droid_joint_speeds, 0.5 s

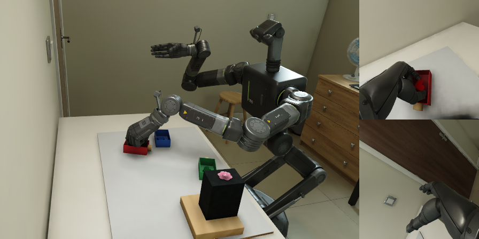R joints 65 43 -16 136 21 -96 136, 524 -255 1168, 87 49 -1, 48 -86 -14, 96, tips 15 -12 123, 21 106 124, 4 106 125, -13 107 122, -28 104 102. L joints 90 25 -65 62 60 -67 43, 727 145 895, 2 -25 -97, -100 -7 0, 18, tips 15 -23 124, 15 -68 125, 7 -44 64, -10 -42 57, -21 -41 52. Torso joints 183. Base. Camera 954 1085 1484, -35 -83 -44, -93 34 10

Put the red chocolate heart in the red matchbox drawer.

[0.00, 0.00, 0.00, 0.00, 0.00, 0.00, 0.00, 0.00, 0.000, 0.000, 0.000, 0.000, 0.000, 0.000, 0.000, 0.000, 0.000, 0.000, 0.000, 0.000, 0.000, 0.000, 0.000, -0.01, 0.00, 0.00, -0.01, -0.01, 0.01, 0.00, 0.97, -0.002, 0.006, 0.002, -0.002, -0.006, 0.002, 0.000, 0.000, 0.000, 0.000, 0.000, 0.000, 0.000, 0.000, 0.000, 0.000, 0.000, 0.000, 0.000]
